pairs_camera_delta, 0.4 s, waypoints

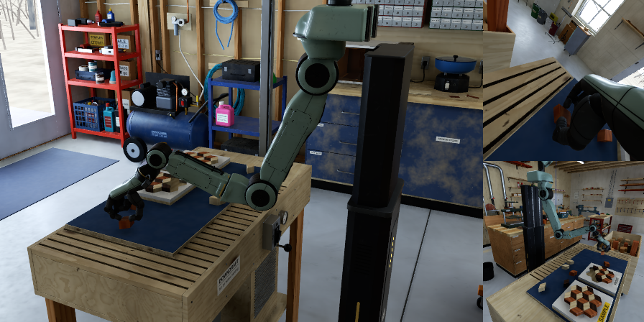R -384 197 1646, 0 93 36, -99 -6 16, 13, tips 23 33 129, 23 77 131, 8 53 78, -14 50 70. Base. Camera 827, 0 -93 -36

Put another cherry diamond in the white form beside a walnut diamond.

position x=+16 y=-56 z=+48 rotation rx=-0.3 ry=+6.3 rz=+2.2 grip=-13 thumb thumb_x=+0 thumb_y=+6 thumb_z=-3 index index_x=+1 index_y=-8 index_z=-3 middle middle_x=+0 middle_y=+1 middle_z=-1 ring ring_x=+0 ring_y=+1 ring_z=-2 | base forward=+0 left=+0 turn_left=+0.0
